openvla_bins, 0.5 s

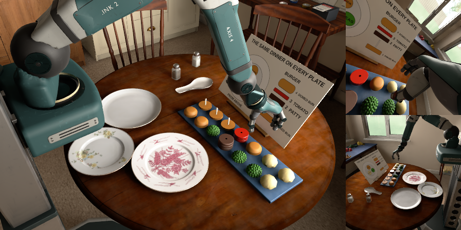R 292 39 960, 0 75 66, 98 -14 16, 62, tips 15 8 125, 24 86 126, 6 85 125. Base. Camera 817, 0 -76 -65

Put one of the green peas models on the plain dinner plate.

117 203 138 127 140 138 165 128 128 128 128 128 128 128 128 128 128 128 128
